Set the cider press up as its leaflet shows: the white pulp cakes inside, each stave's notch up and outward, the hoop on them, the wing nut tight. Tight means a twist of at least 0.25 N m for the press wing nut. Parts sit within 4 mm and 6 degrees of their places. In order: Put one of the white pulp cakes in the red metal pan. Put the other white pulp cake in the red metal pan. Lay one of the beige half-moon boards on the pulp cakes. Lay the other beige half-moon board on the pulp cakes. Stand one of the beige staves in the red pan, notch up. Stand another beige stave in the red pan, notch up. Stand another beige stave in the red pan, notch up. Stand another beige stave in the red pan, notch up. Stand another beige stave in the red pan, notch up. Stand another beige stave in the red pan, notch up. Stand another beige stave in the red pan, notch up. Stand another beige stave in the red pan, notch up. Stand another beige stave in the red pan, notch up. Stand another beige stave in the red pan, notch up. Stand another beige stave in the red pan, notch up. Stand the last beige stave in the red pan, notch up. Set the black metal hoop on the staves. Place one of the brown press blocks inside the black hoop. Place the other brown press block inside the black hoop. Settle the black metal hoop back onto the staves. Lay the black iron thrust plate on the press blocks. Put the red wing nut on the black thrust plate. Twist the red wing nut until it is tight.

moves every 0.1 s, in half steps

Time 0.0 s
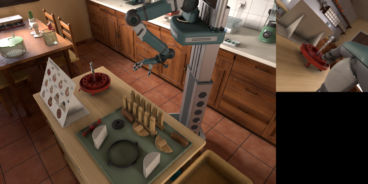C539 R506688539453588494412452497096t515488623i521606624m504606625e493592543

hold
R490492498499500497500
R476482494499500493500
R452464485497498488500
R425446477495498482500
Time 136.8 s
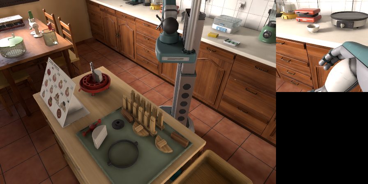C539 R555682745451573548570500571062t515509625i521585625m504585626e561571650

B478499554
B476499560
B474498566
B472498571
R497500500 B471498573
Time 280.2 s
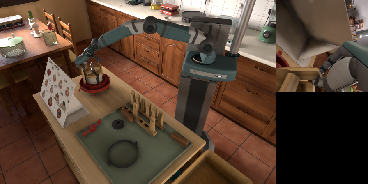C539 R400672534478587543410499457000t515538624i516557625m507545562e518595517

R501508502t502506498i501495499m500500501
R501510502t501506498
R499510502m500500502
R499510502t501505498
R502510501
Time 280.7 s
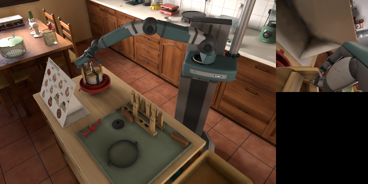C539 R400675535478587543410499457000t516537624i516557626m507545564e518596517

R502510501m500499501
R500510500t501505499
R500512500
R500510500i500496499
R500508500
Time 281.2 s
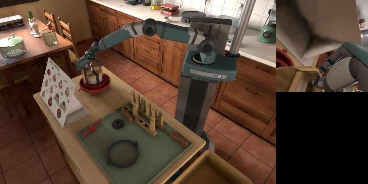C539 R400678535478587543410499457000t516537624i516557626m507544565e517598517

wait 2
Rt501504499i501496499m500500501
Rt500501500i500499500m500500501
Rt500499500i500501500m500500499
Rt500497500i499503500m500500499
Rt500495500i499505500
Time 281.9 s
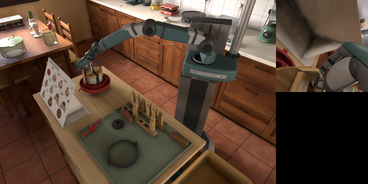C539 R400678535478587543410499457002t515535624i516559626m507544565e517598517

hold
Rm500499503
Rm499500505
hold
Ri500499499m500500502
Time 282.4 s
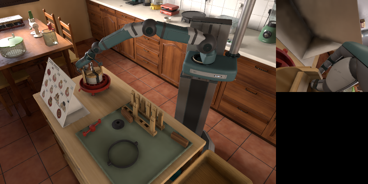C539 R400678535478587543410499457007t515532625i515563626m506544569e517598517

R500498500m500500502
R500484500m500500502
R500468500m500500502
R502460501m500500502
R502460501m500500502
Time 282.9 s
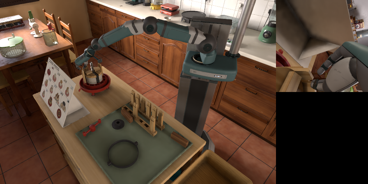C539 R400672535478587544410499457006t515532625i515562625m507543572e518595517

R500476500m500500502
Rm500500502
hold
R500500500
R502498499498502499500t500495500i500504500
R512500489490510493500
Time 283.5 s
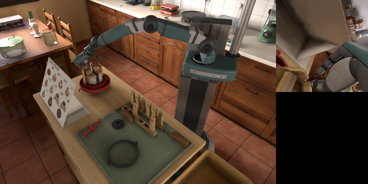C539 R400670535478588543409498458008t515531625i515563625m507543574e519593517

R526502476477520487500i500504500
R546504459459540475500
R562506446448558466500
R575508439446572459500
R582510437449580453500
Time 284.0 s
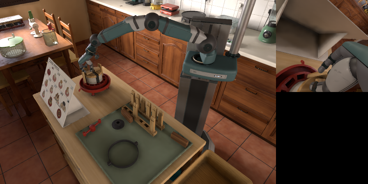C539 R415672522513599508401514497014t515527625i515567625m507543574e520588515

R585512438458586452500
R589514441467590450500
R592512444478592449500
R595514447486592450500
R598514452497590449500
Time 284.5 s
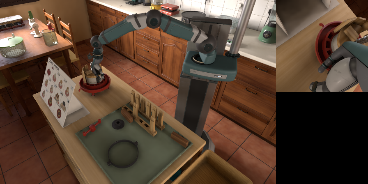C539 R440675504537581456444558559014t515527625i515567625m507543574e522583510

R600512453507590448500
R601512455518588447500
R602512458528584448500
R602510458538580449500
R602508460546574451500
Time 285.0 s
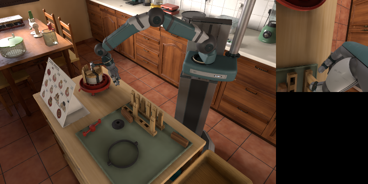C539 R467678492529576442533549581014t515527625i515567625m507543574e524579503

R597508462553566455500
R589508468556554460500
R570506477547538468500
R544504486534524479500
R523502494518512489500
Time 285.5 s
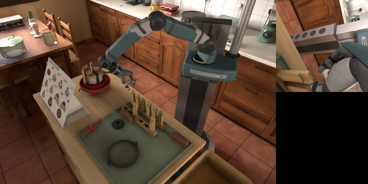C539 R488680486532588465575498566014t515527625i515567625m507543574e524581495

hold
hold
hold
R500516500
R501532502
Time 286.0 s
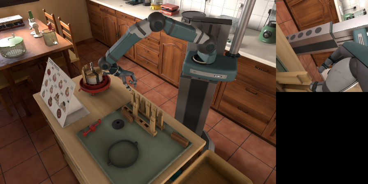C539 R489681486533588467576496565014t515527625i515567625m507543574e523583494

R501538502
R500536500
R500522500
hold
R500500500
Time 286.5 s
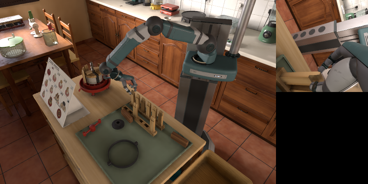C539 R489689486533588467576496565014t515527625i515567625m507543574e521587494

Rt500507500i500496500
hold
Rt500506500i500496500
Rt500505500i500496500
Rt500505500i500496500
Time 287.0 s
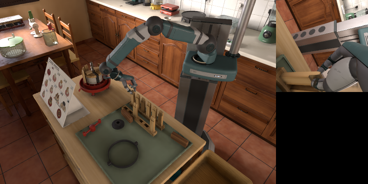C539 R489689486533588467576496565003t515535625i515562625m507543574e521587494

Rt500505500i500496500
Rt500505500i501496500
Rt500505500i501495500
Rt500503499i500497499
Rt500505498i500495498m500500497
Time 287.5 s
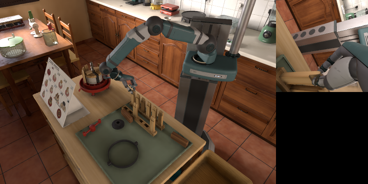C539 R489689486533588467576496565000t515538625i516559626m507543574e521587494

hold
Rt501508498i501493499m500500497
Rm500500497
hold
Ri501493498m500500497
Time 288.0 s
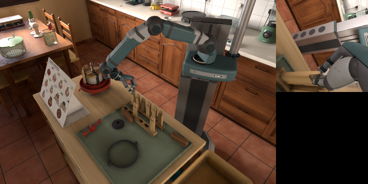C539 R489689486533588467576496565000t515539625i516558626m507543569e521587494

R500498500
R500488500
R500476500m500501498
R496462499493494504500
R490452499483488507500
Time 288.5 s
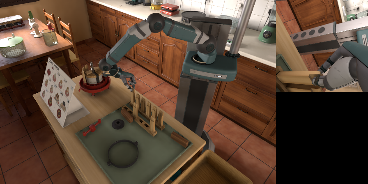C539 R488682486532588464574500567000t515538625i516558626m507545567e523583494

R478452498470474516500
R466458496455458524500
R456464493448442533500
R450468491447432538500
R449470489453426540500
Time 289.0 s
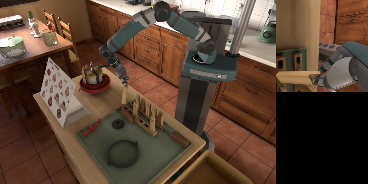C539 R477671483534576445528548583000t515538625i516558626m507545566e530571498

R449470489460420542500
R447468488466416542500
R448466486474414544500
R448466485482412547500
R449466483490408547500
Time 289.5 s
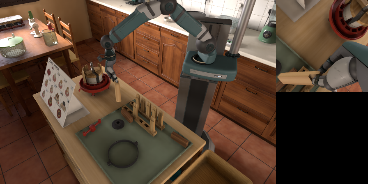C539 R463663480545579459443561555000t515538625i516558626m507545566e536562499

R449466481498408548500
R452466479504408549500
R454466478512408550500
R457466477520410552500
R457466477526412554500
